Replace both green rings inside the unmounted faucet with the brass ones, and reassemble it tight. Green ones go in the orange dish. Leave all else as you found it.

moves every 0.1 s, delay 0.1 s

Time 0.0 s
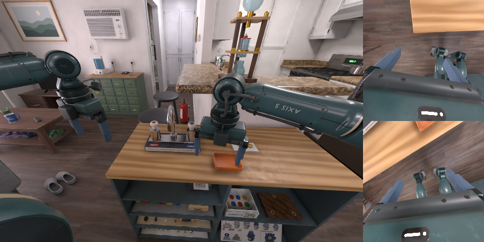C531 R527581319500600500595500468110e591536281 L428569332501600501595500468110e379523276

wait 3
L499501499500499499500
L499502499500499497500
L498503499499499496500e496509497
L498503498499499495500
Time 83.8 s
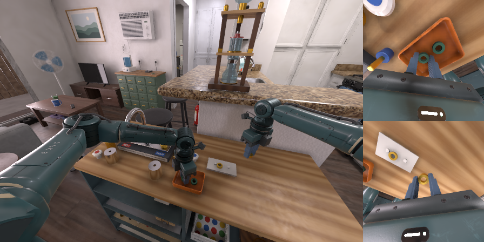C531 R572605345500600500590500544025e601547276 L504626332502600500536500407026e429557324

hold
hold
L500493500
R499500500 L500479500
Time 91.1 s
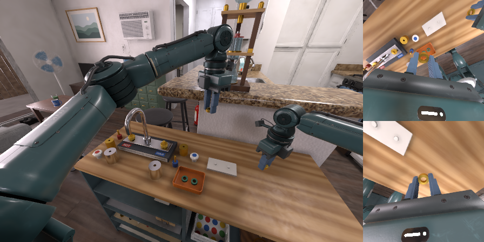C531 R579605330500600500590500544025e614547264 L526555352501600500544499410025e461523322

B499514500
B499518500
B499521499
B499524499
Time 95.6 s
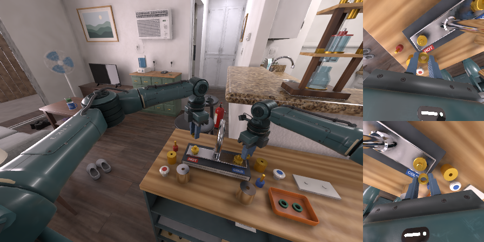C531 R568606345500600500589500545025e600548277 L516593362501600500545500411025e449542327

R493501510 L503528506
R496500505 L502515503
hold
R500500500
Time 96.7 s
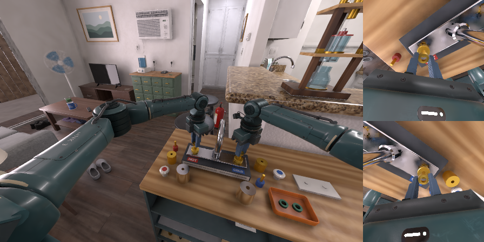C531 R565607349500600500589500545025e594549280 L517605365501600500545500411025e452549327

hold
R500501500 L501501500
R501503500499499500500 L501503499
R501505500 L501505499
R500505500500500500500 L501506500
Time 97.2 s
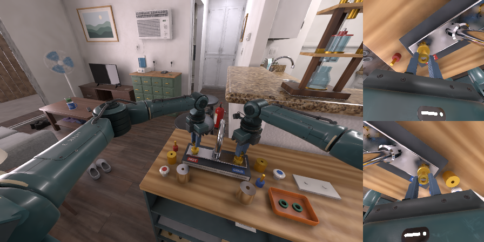C531 R565608349500600500589500546025e594549280 L517605365501600500545500411025e452549327

R499505500 L501506500
R500506500 L500506500
R500506500 L500506500
R500506500 L500506500
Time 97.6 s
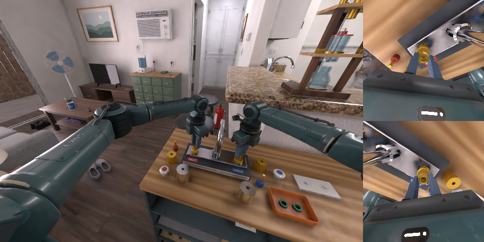C531 R565610349500600500589500546025e594550280 L518608365501600500545500411025e452550327

R500505500 L500506500
R500505501 L500506500
R500505501 L500506500
R500506500 L500506500
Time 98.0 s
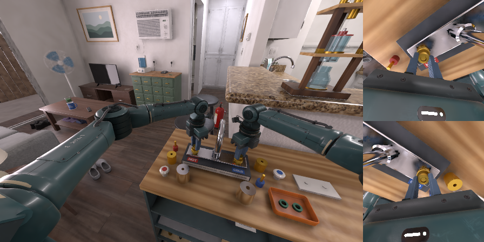C531 R565612349500600500589500546025e594552280 L518610365501600500545500411025e452552327

R500505500 L500506499
R500503500
hold
hold
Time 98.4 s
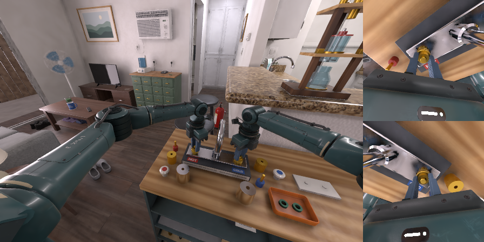C531 R565614350500600500589500546025e594553281 L518612365501600501545500411025e452553327

R500501500500500500514 L500502500499500500514
hold
L500501500
hold
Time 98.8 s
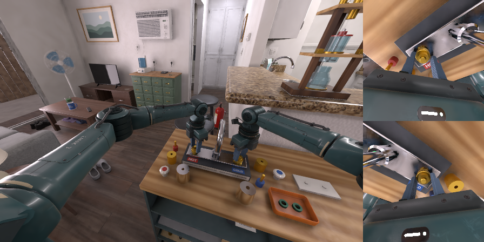C531 R565614350500600500589500546039e594553281 L518612365501600500545499411039e452553327

R500497500 L500496500
R500490500 L500489500
R504485495500500500507e507488497 L494483504500500500506
R511482485 L483478510
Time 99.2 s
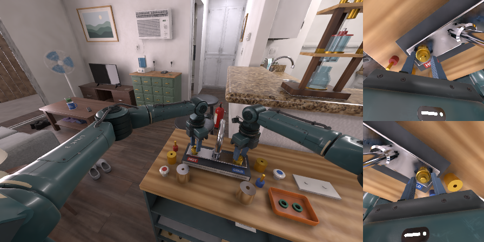C531 R565612349500600500589500546039e594552280 L517610365501600500545499411039e452552327

R517485476 L472479516e481486501
R520493470 L465485519
R522500468 L462494520
R522504468 L461501521
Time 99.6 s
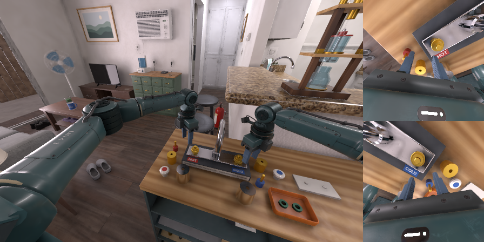C531 R572607339500600500589500545046e604548274 L505603371501600500545499411045e446548327

R519505471 L468509518
R516505476 L477516512
R511504484 L488515506
R505503493 L495508502
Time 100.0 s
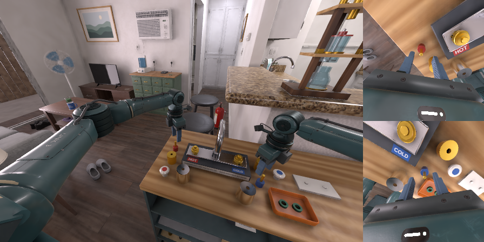C531 R580609328500600500589500545046e615549263 L494607378501600500545499411045e439550326

R501501498 L499502501
hold
hold
R500503501 L501503500
R500508501 L500508501
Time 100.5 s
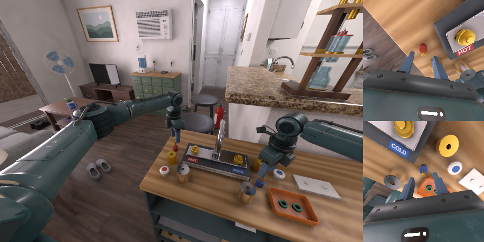C531 R580609327500600500589500546046e616550261 L493608378501600500545499411045e438551326

R501518500 L499517501
R501525500 L499525500
R500529500 L500530500e501511498
R500529501 L500529500
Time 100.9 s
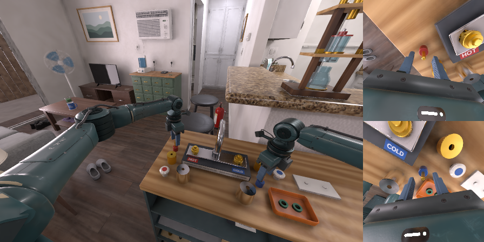C531 R581616327500600500589500546046e616553261 L493614378501600500545499411045e439554326

R499524500 L500524500
R500517500 L500517500
R500509500 L500509500
Re499498502
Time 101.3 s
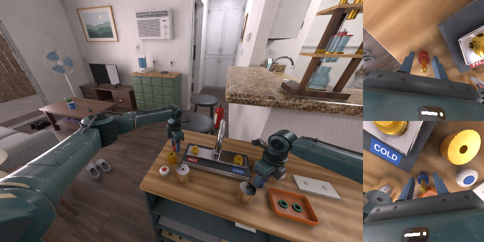C531 R580626327500600500589500546046e615557262 L493625378501600500545499411045e440558326

hold
R500499500500500500460 L500499500500500500460
R500500500500500501460 L500500500500500500460
R500500500500500501460 L500500500500500500460
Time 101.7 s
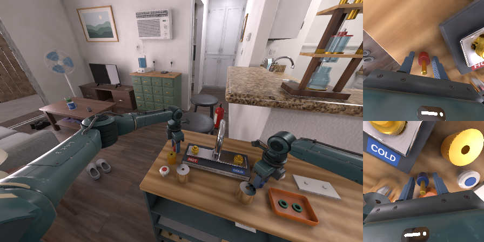C531 R580627327500600500589500546044e615557262 L493625378501600500545499411043e440558326

R500500500500500500465 L500500500500500500466
hold
hold
hold
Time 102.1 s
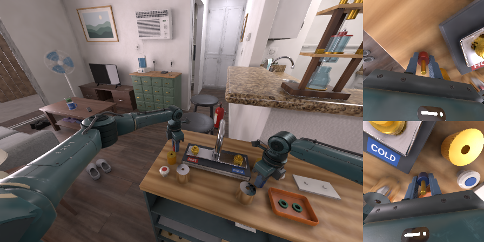C531 R580627327500600500589500546027e615557262 L493625378501600500545499411027e440558326

hold
R500492500 L500493500
R499483501 L501483499
R496470506 L507470496
R491463512 L514462493
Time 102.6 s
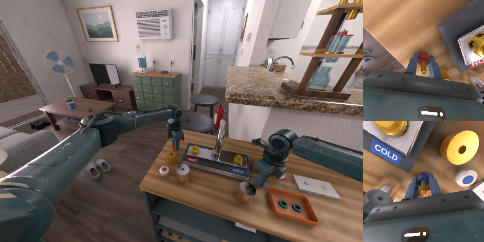C531 R580624327500600500589500546027e615556262 L493623378501600500545499411027e439557326

R485463521 L525463487e509480502
R479470529 L533470482
R475480535e467489531 L539480479
R474486537e463491531 L541486479500500500500
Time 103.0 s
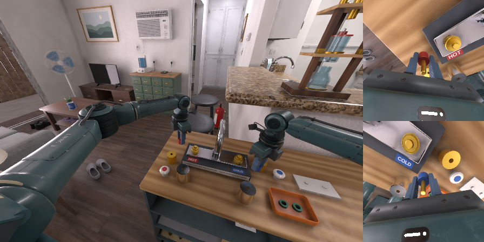C531 R575609335500600500589501546027e609550269 L502608373501600500545500411027e443550327

R478492531e466495525 L535492482
R484496523 L526496486
R491499513 L514499492
L505500497
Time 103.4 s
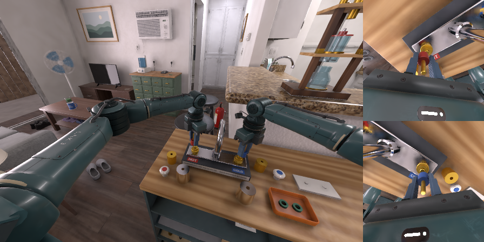C531 R566605348500600499589501546027e595548280 L516604366501600500545500411027e451548327

hold
hold
hold
hold
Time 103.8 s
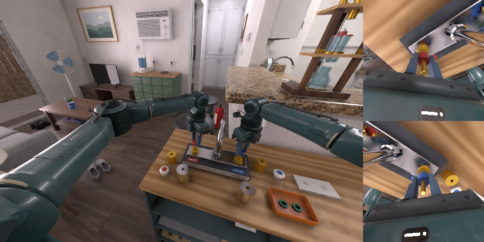C531 R565606349500600500589500546027e594548280 L518604365501600500545500411027e452548327

R501502500 L499502500
R501504500 L499504500
R501505501 L499505500
R501505501 L500505500
R500506500 L500506500
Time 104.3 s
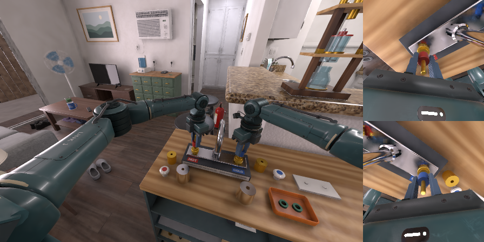C531 R565607350500600500589500546027e594549280 L517605365501600500545500411027e452549327

R500506499 L500506500
R500506500 L500506500
R500506500 L500506500
hold
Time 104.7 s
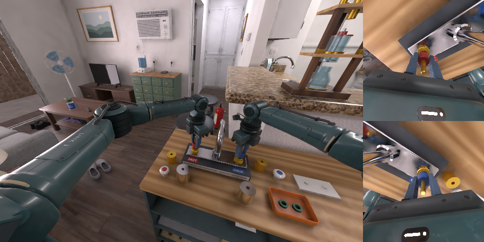C531 R565609349500600500589500546027e594550280 L518607365501600500545500411027e452550327

hold
R500501500500500500514 L499501500500499500514
hold
L500501500500500500500
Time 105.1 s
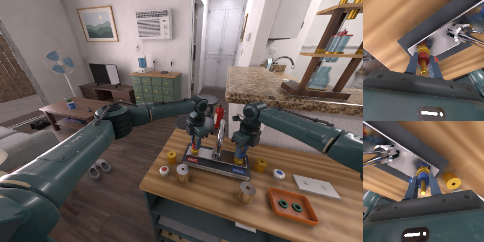C531 R565610350500600500589500546029e594550280 L518609365501600500545499411030e452551327

hold
hold
R500495500 L500495500
R501489500500500500519 L500489500500500500519
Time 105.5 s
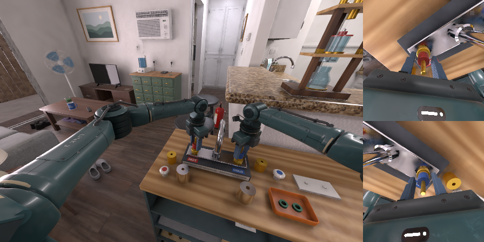C531 R565610350500600500589500546041e594551280 L517609365501600500545499411041e452551327

R507480499500497500500 L490485498
R516473498500492500500 L475487495
R528481497500489500500 L464495492
R537499496500488500500e517497489 L460504491e457499497
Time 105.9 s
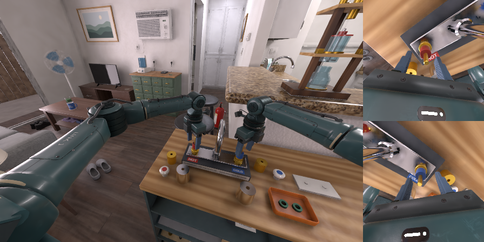C531 R568603349499600500587501550060e596547279 L513604364501600500545500411060e446549327

R541516496500488500500 L460512490
R538524496500488500500 L460515491
R531525496500488500500 L465516492
R524521498500488500500 L473514494
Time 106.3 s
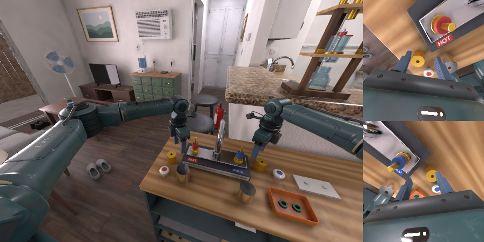C531 R584607347499600499577501564060e602549275 L496608360502600500545500411060e429550325

R514514499500492499500 L484509496
L493504498
R501501500501499500500
hold
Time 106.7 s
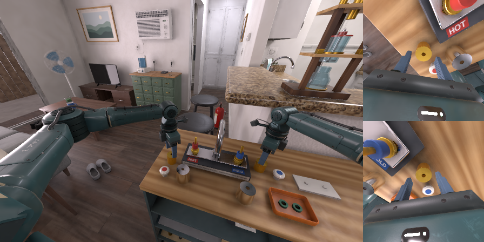C531 R590613347500600499568501573060e604552273 L489612358502600500545499411060e422552322

R500500500500500500500
hold
R500500500
R500502499 L501502500
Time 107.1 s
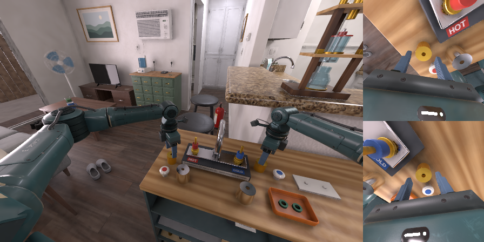C531 R590613347500600500568500573060e604552273 L489612358501600500545499411060e422552323

R500506499 L502506501
R500516500 L501516501
R500527501 L500527501
R500529501 L500528500
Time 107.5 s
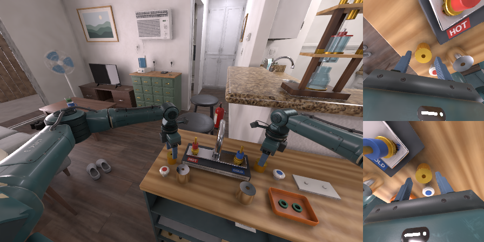C531 R590616346500600500568500573060e604553273 L489615359501600500545499411060e423553323

R500522500 L500521500
R500511500 L500511500
hold
hold
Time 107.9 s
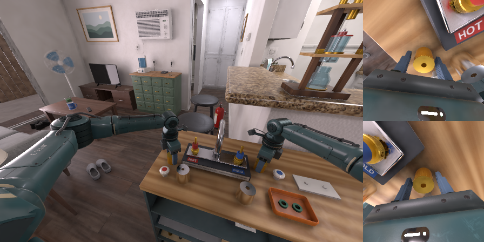C531 R590625346500600500568501573060e603558274 L489624359501600500545499411060e423557323

R499500500500500500460 L501500500500500500460
R500500500500500500460 L501500500500500500460
R500500500500500500460 L500500500500500500460
R500500500500500500460 L500500500500500500460
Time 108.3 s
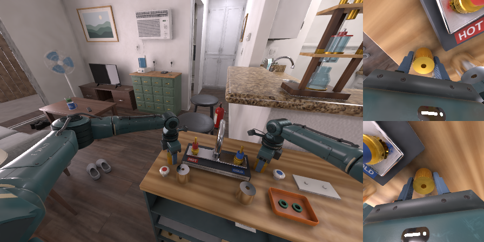C531 R590625346500600500568500573045e603558274 L489624359501600500545499411045e423557323

R500500500500500500490 L500500500500500500490
R500500500500500500490 L500500500500500500490
R500500500500500500490 L500500500500500500490
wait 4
R500492500 L500493500e500493501
R500483500500501500500e503488499 L501483500
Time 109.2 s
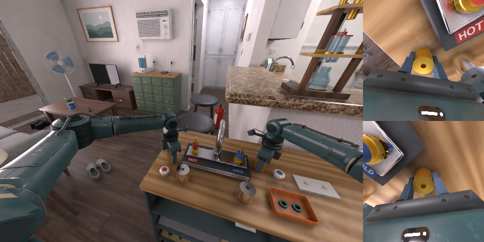C531 R590625346500600500568500573044e603558274 L489624359501600500545500411043e423557323

R499467500500504500500 L507468502
R496456500500507500500 L513457503
R492450501500509500500 L521454504
R488451501500510500500 L526455506
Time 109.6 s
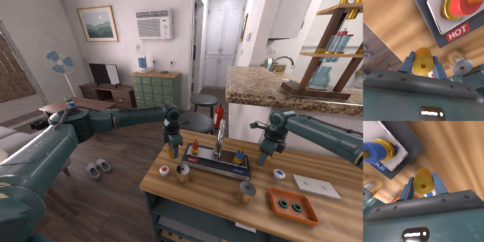C531 R590614347500600500572500570044e604552273 L492613359501600500545499411043e425552324

R479455502499510500500 L531459507
R471461502499510500500e487480509 L534461507
R461471504500509500500e483483511 L537466508
R457481504500509500500e481488511 L537471508
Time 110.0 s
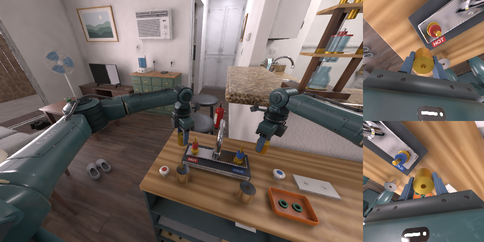C531 R582595348500600499581500558044e601543275 L504595362501600500545499411043e437545326

R461492504500510500500e482494510 L531485507
R471498503500509500500 L522498505
R484500502500506501500 L511503503
R495500501500502501500 L504502501
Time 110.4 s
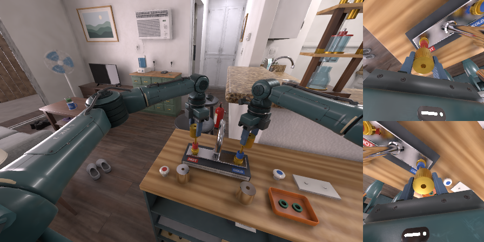C531 R566590349500600500588500547044e594540280 L517588365501600500545499411043e452541326

R500500500
hold
R500500500500496500500 L500500500500499500500
R500504500500479500500 L499505500500490500500
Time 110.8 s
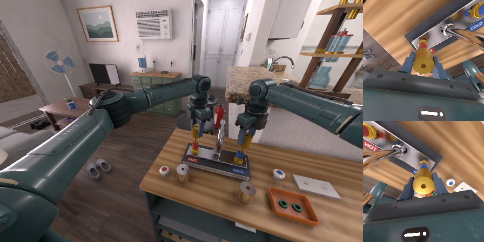C531 R565590350499600500589501545044e593540280 L518589365501600500545500411043e453541326

R500510500501459500500 L499510499500481500500e499502501
R500513500501449500500 L499513500500476500500e499503501
R500512500501447499500 L500512500500476500500e498505500
R500512500501447499500 L500512500500475500500e499504500
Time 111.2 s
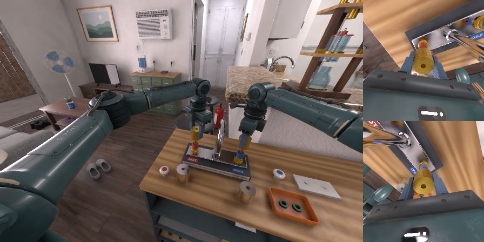C531 R565594350499600500558501581044e594543280 L518592365501600500564499423043e452542326

R500513499500447499500 L500513500500475500500
R500513499500447500500e500505501 L500512500500475500500
R500512500501446500500e502504499 L500512499500476500500
R500513500501446500500e501506500 L499512500500476500500
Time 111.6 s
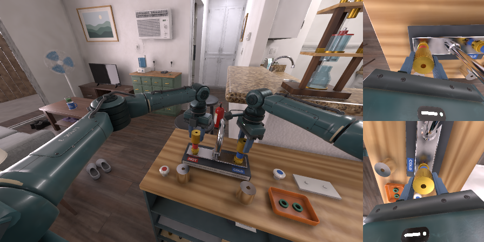C531 R565599349500600499486501599044e594545280 L518598365501600500587499451043e452544326

R501513500501446500500e501507500 L500514500500475500500
R500513500500447500500e500505500 L500513500500475500500
R500512500500447500500 L500512500500475500500
R500512500501447500500 L500512500500475500500
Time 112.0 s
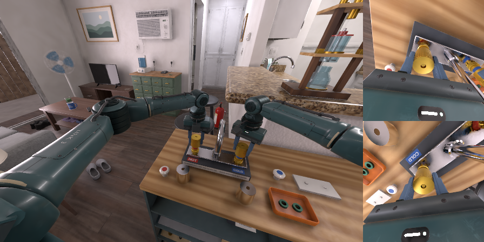C531 R565605349500600500421500561044e594548280 L518603365501600500599499484043e452547327

R501512500501450500500 L500513500500477500500
R500510500501467500500 L500510500500486500500
R500508500 L500508500
R500506500 L500507499500499500500
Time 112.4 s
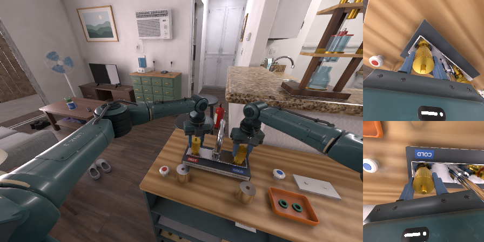C531 R565610349499600500400499501044e594551280 L518608365501600500599499514043e452550327

R501506499 L500506499
R500504500
hold
R500502500
